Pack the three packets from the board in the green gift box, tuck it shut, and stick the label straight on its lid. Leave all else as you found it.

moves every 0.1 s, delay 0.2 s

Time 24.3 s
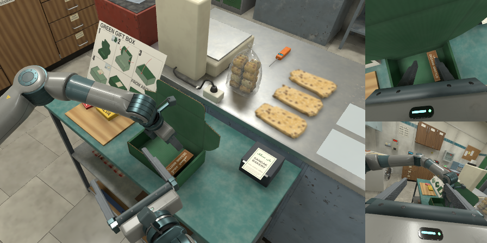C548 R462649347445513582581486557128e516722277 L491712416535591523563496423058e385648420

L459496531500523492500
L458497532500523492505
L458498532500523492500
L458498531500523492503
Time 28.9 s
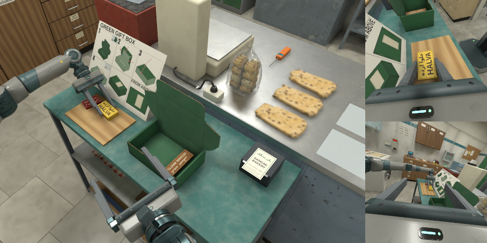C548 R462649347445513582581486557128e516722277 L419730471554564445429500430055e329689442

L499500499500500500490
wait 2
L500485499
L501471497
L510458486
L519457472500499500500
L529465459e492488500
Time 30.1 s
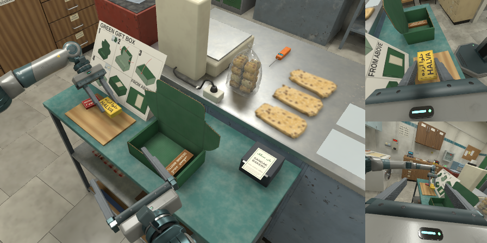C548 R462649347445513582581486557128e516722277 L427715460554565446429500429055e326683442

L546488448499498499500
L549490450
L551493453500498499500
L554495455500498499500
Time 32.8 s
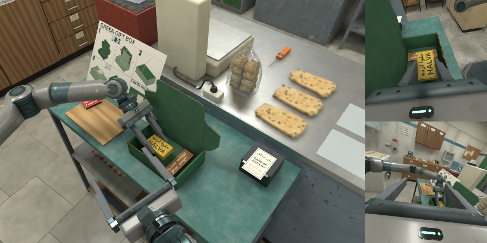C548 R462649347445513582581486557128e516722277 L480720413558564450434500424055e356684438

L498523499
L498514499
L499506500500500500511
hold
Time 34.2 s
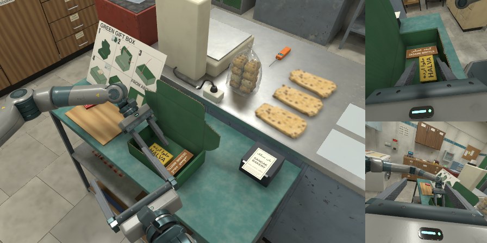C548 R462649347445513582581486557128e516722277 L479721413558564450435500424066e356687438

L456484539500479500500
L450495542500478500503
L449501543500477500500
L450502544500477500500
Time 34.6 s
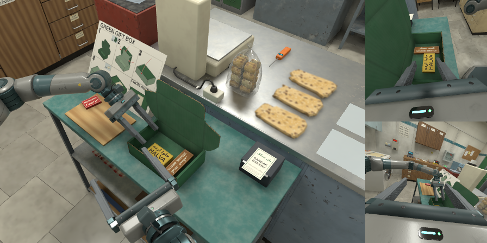C548 R462649347445513582581486557128e516722277 L469711423566565462450500413066e342678441

L450502544500477500500
L449502544500477500504
L448502543500477500500
L448503543500477500500
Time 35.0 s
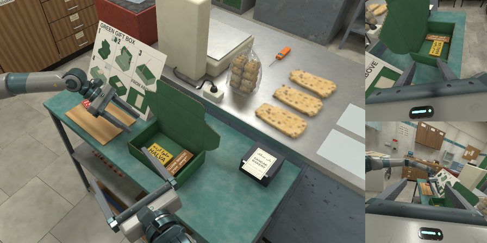C548 R462649347445513582581486557128e516722277 L452712438574564482476500403073e320675442

L448502544500476500500
L448502544500476500503
L448502544500476500500
L447502543500477500500e460499485
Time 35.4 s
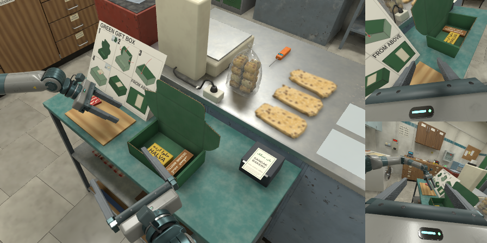C548 R462649347445513582581486557128e516722277 L435713454577564503504500400076e301675439

L447503544500477500500e466499486
L447502543500477500503
L447502543500476500500
L448502541500477501503
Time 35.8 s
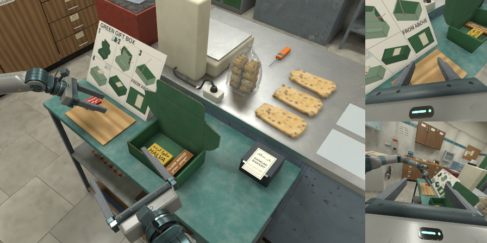C548 R462649347445513582581486557128e516722277 L417714470573564523531499405079e286675434

L454501536501480501500
L463501529501484501500
L477500517501490500500
L489500508
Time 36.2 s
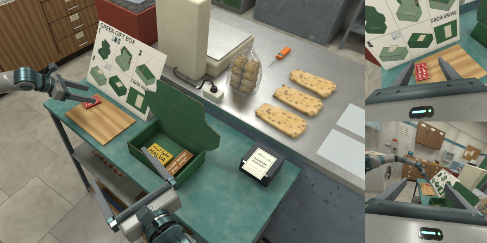C548 R462649347445513582581486557128e515722277 L400715484565564541554500416082e277676429

L497499502500498500500
hold
hold
hold
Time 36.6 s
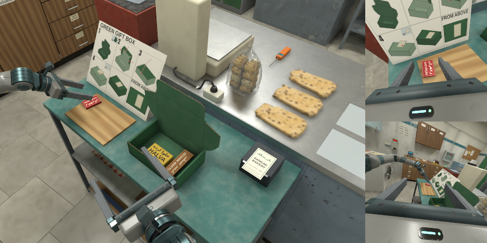C548 R462649347445513582581486557128e515722277 L396716487562564545559500419082e274676428

hold
hold
L501498498
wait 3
L502507500
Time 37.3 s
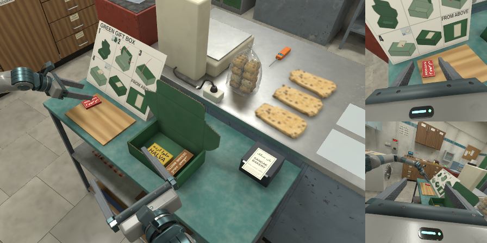C548 R462649347445513582581486557128e515722277 L396715487562564545559500420082e274676428

L504515502
L506525504e508505504
L506529504500500500495e507505504
L505529502
L502525501
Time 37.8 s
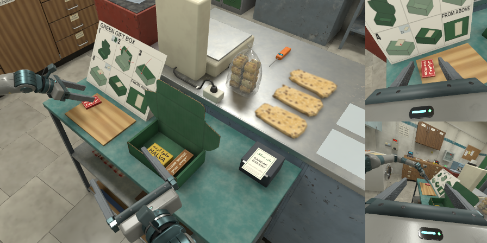C548 R462649347445513582581486557128e515722277 L398720488562564545559500419082e276677429

L500516499
hold
hold
L500499499501500500489
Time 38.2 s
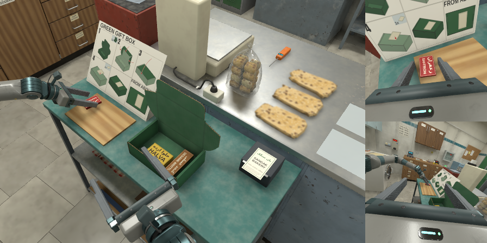C548 R462649347445513582581486557128e516722277 L399729489562564545559500419077e277679429

hold
hold
hold
L500499499500500500479
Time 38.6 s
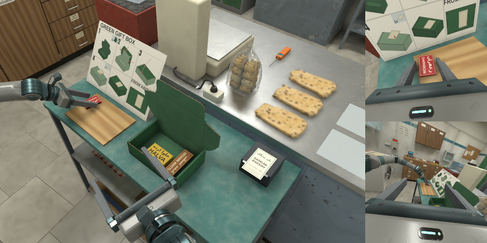C548 R462649347445513582581486557128e516722277 L399730489562564546559500419066e277680429

hold
hold
hold
L500500499500500500492
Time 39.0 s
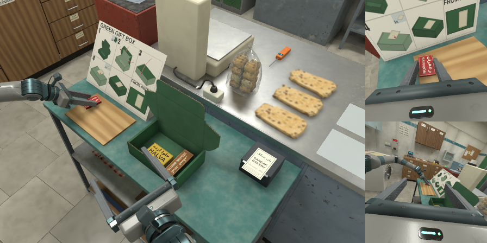C548 R462649347445513582581486557128e516722277 L399730489562564546559500419050e277680429

hold
L500500499500500500504
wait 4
L500485499500503500500
L502471496500506500500
L513460488500511500500
L526460475500516500500
L541468464500520500500e522489511
L549477457500522500500e526491513
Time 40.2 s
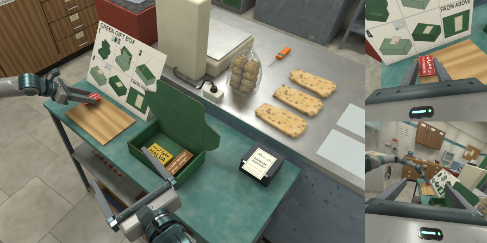C548 R462649347445513582581486557128e516722277 L400723488564564542554500416050e277678429

L553484453500523500500e533491515
L553486452500523500500
L553488451500523500500
L553488451500523499500
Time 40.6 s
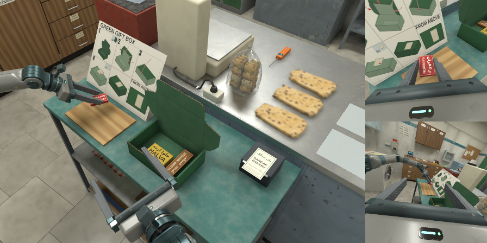C548 R462649347445513582581486557128e516722277 L415714474572564525533500406050e284674433

L553490450500524499500
L553491451500524499500
L552493450500524500500e553501513
L552494451500523500500e556501511
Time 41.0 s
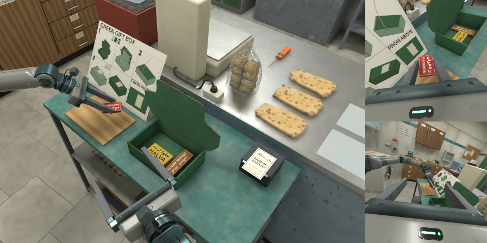C548 R462649347445513582581486557128e516722277 L433710458576564505506500400050e298673438

L551495451500523500500e559503509
L551497450500523500500e560505506
L551498451500523499500
L550498451500523499500
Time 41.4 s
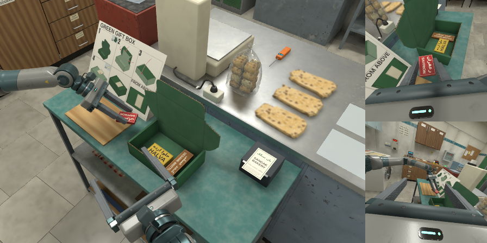C548 R462649347445513582581486557128e516722277 L450709441574565483478500402050e316674441

L550498452500523499500
L548499453500522499500
L541500458500519500500
L533500467500515500500
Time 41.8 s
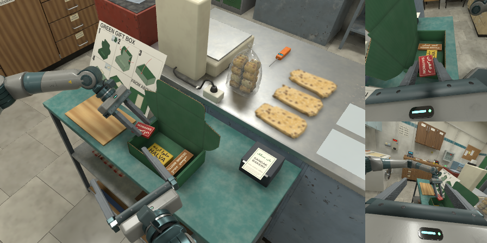C548 R462649347445513582581486557128e516722277 L467708425567564464452500412050e338676442

L520500479500510500500
hold
hold
hold
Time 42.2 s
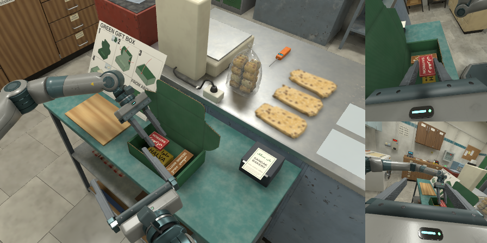C548 R462649347445513582581486557128e516722277 L480709412559564451436500423050e356678438

hold
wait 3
L498499501
hold
hold
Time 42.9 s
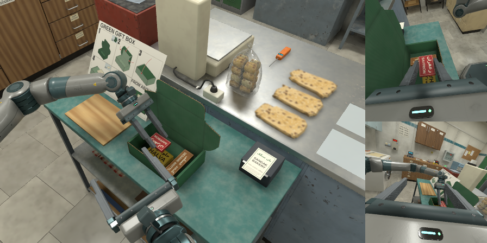C548 R462649347445513582581486557128e516722277 L481709412558564450435500424050e357679438

hold
hold
L498510499
L498521499
L498533499e499516500
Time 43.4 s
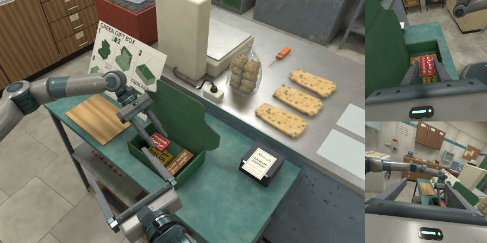C548 R462649347445513582581486557128e516722277 L480709412558564450435500424050e357679438

L499537499
L499534499
L499528499
L499517500
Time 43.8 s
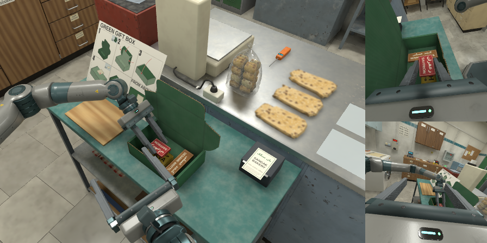C548 R462649347445513582581486557128e516722277 L480720412558564450435500424050e356683438

L499508500500500500512
hold
hold
hold
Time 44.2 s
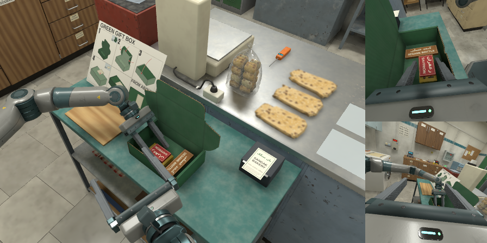C548 R462649347445513582581486557128e516722277 L480726412558564450435500424062e356687438

R509505506496500497500 L498490498
R519512513492499495493 L497480497
R532521520488498492500 L495467497
R540526525485498490488 L492461499501499501500
R546529528484498489500 L486460508502499502500
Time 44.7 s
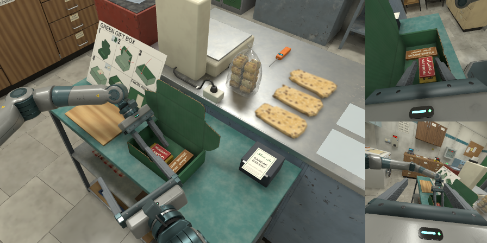C548 R466652350445519581580487558121e516720277 L480722411558564450435500424062e356686438

R547530529483499488488e507476510 L479465518503499504496
R548531530483499488500e506475512 L474473529505499506500
R547530531483499488489e509468504 L471481535505499507492
R547530531484499489500e511462497 L469485538506498508500
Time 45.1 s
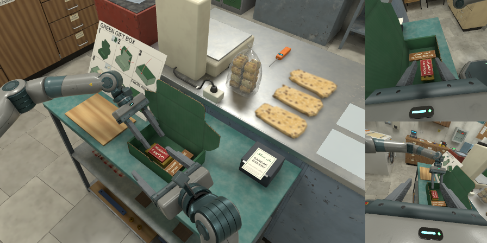C548 R482662359446540574577488563097e519714277 L475710415557567452436500423058e353678439

R548531530485499489490e511459496 L468486540506498508495
R548531530485499489500e508460501 L468486539506498508500
R548531530486500490490e505461509 L468486540506499508496
R548530531486500490500e502459515 L469486540507498509500
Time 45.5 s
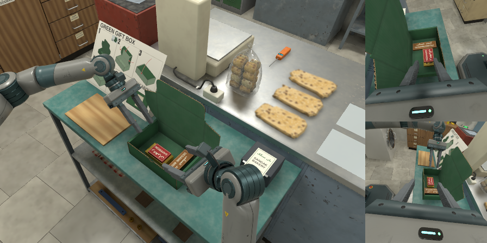C548 R498672370450560563574492567076e522702278 L465705428551575458437500422049e349671440

R547530531487500490492e499460523 L470487541507498509495
R547530531487499490500e494463530 L475487542507498508500
R546531531488499490491 L482489544506499508497
R546530532488500490500 L496491543505499507500
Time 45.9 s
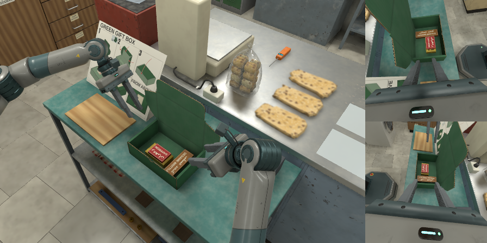C548 R515683380455574550572496570058e523688283 L455700443545582465439500421040e346664440

R545529531488500490487 L508495540504499505500
R539525526490500491500e478465549 L516498532503499504500
R531519520492500493500e477467544 L516499524e546494484
R519511512495500494500 L511499514
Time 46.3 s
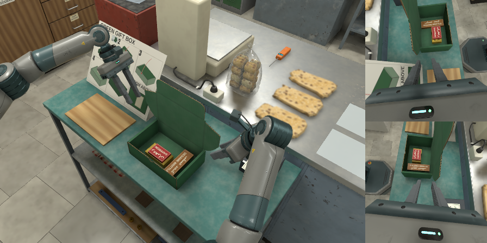C548 R531694390462584538570500571036e519677297 L455698457539587470440499420037e354659437

hold
L501499501502500500500
hold
hold
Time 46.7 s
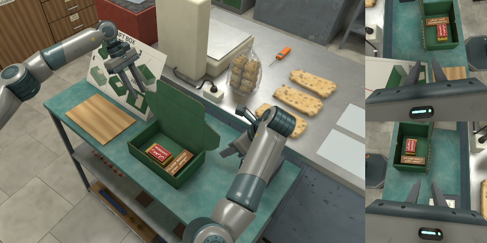C548 R537698395466588533570501572036e514669308 L458698462538588471440499420037e365657433

hold
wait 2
R497498498 L499499497
hold
hold
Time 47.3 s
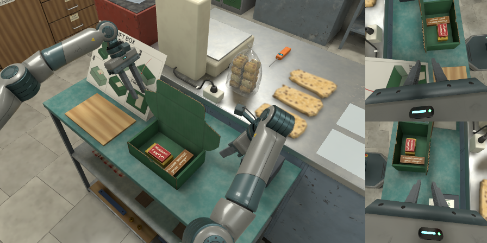C548 R537698395467588533570500571036e514669307 L459698463538588472440500420037e365657433

hold
hold
R490503506 L508503491
R480507514500500501494 L517507483500499500493
R473508520 L524509477
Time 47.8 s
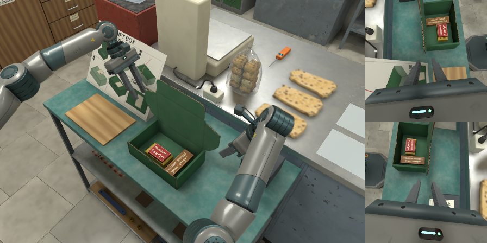C548 R537698395467588533570500571036e514669307 L459698462538588472440500420037e364657433

R473507519 L524507477
R480503513 L516504483
hold
R495499501
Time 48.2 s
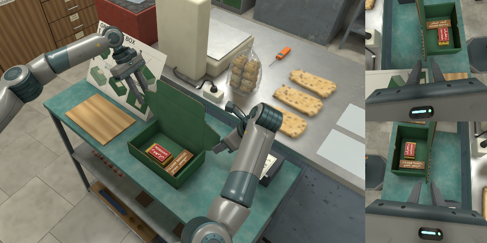C548 R530700400466588533570501571030e513672310 L465700456538588472441500419030e367658432

R497499499500500500494 L500499498500500500494
hold
hold
hold
